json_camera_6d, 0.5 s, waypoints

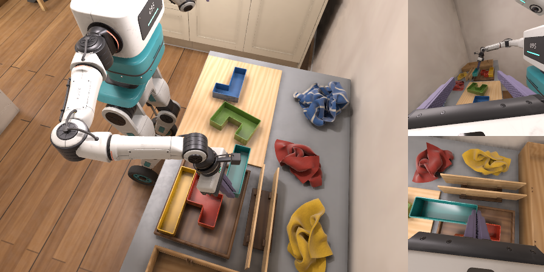R 84 179 853, 41 58 71, -29 82 -50, 2. L 84 -530 1028, -1 90 -43, -100 2 6, 128. Base. Camera 935, 0 -52 -85
{"right": {"position": [0.084, 0.179, 0.853], "rotation": [0.864, 0.006, -0.503, -0.294, 0.817, -0.496], "gripper": 0.002}, "left": {"position": [0.084, -0.530, 1.028], "rotation": [-0.066, -0.431, -0.900, -0.998, 0.022, 0.063], "gripper": 0.128}, "base": [0.000, 0.000, 0.000]}

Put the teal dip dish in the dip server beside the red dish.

{"right": {"position": [0.080, 0.231, 0.850], "rotation": [0.862, 0.006, -0.507, -0.299, 0.815, -0.497], "gripper": 0.000}, "left": {"position": [0.084, -0.530, 1.028], "rotation": [-0.066, -0.432, -0.900, -0.998, 0.022, 0.063], "gripper": 0.128}, "base": [0.000, 0.000, 0.000]}
